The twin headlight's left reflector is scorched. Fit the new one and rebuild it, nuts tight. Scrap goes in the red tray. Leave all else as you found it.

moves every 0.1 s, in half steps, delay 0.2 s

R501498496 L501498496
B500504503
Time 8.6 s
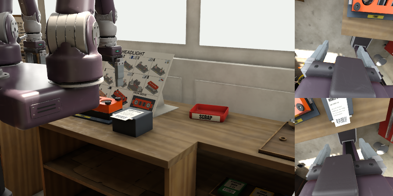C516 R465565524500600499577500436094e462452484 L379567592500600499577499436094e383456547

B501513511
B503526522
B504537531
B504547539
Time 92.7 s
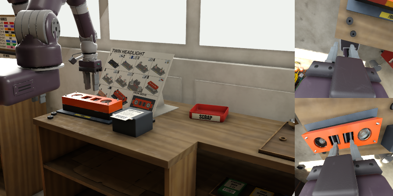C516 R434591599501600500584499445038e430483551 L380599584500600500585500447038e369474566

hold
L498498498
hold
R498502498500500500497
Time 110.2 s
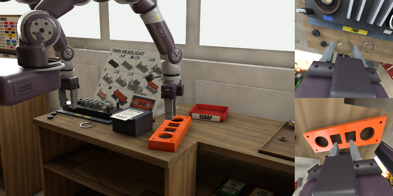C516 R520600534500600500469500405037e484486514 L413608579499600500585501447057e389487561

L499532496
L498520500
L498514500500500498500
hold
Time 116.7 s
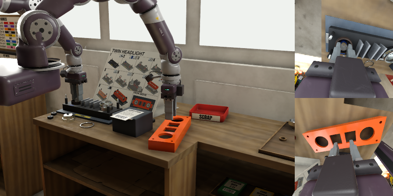C516 R520600534500600500469500405037e484486514 L416605611500600501585500447023e384496575

L496514497500476500500
L496514497498452498500
L496514497498442498500
L496514497498440500500
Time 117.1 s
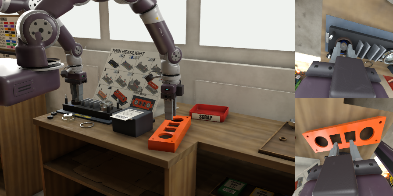C516 R519600533500600500469500405037e484486514 L416605611500600501591500458023e384497575

L496514497498438500500
L496514497498438498500
L496514497498438498500
L496514497498440500500
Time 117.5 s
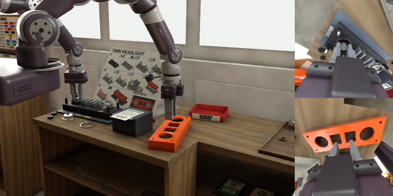C516 R519600534500600500469500405037e484486514 L416605611500600500600500502023e384497575

L496516497500440500500
L496516497500440498500
L498516498498438498500
L498516498498438498500
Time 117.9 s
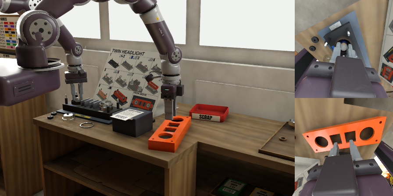C516 R520600533500600500469500405037e484486514 L416604611500600501589500545023e384497575

L498516500500440498500
L498516500500444498500
L498510498500464500500
L498504500
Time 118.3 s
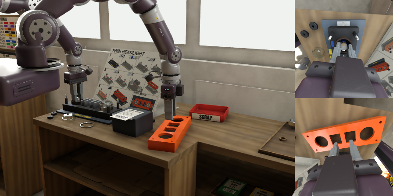C516 R519600533500600500469500405037e484486514 L416604611500600500561500579023e384497575

L498500500
L498494500
L498494498500500498500
hold
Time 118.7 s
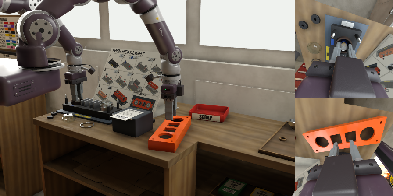C516 R520600534500600500469500405037e484486514 L416604611499600500552500585023e384496575

hold
hold
R484490509500494500531 L498488500500500500509
R465482524500488500500 L498478500
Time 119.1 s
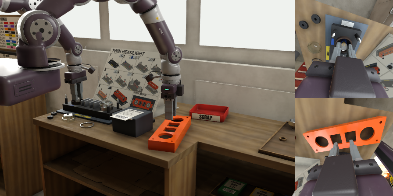C516 R520600534500600500469500405037e484486514 L416604611500600500552500585023e384495575

R439476542500480500500 L496460499
R423476555500474500500 L496444499
R415478562500470500500 L496434497
R413482561500468500500 L494432499500502500500
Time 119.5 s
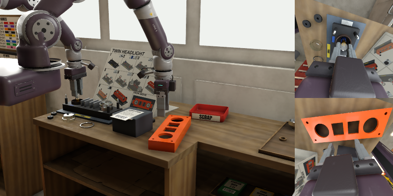C516 R508596542500600500483500402068e477480520 L416596611500600501552499585024e383489573

R413482563500468500500 L484440511500522500500
R413484563500470502500 L467454524500546500500
R411484565500470502500 L448470539500570502500
R411486563502470502500 L435484553500584502500
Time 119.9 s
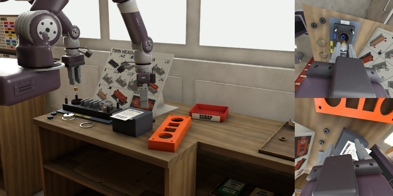C516 R490592556501600499506499400068e465476528 L413583614501600501566499575024e379480572

R409486565502470502500 L428494558500590502500
R411488565502470502500 L426498558502590502500
R413488563502470500500 L428498558504590501500
R413488561500470500500 L431500556502588500500
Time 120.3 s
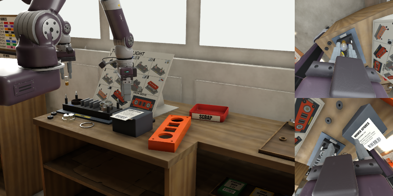C516 R471590570501600500528500404068e453474536 L398581626501600500598500519024e370481579

R413490563500470502500 L436502551502582502500
R413492565502470502500 L443504544504572503500
R413492561502470502500 L462502532504550501500
R413492561502468502500 L476502518502530500500
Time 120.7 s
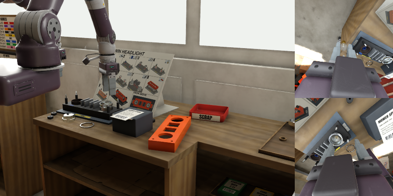C516 R455588582501600499546499411068e444474541 L386582637501600500594499465024e364483584

R413496561502468502500 L489500506500514502500
R415498564502470502500
R415500564500470500500
R413504561500470500500
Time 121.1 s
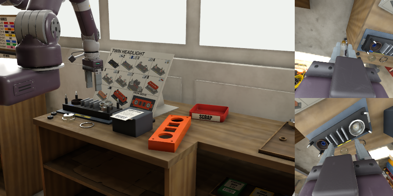C516 R434587597500600500568500426068e430479549 L381583641500600500585500447024e361485586

R423514555502472502500
R434522547502476502500
R460524529502484500500
R484522511502490500500
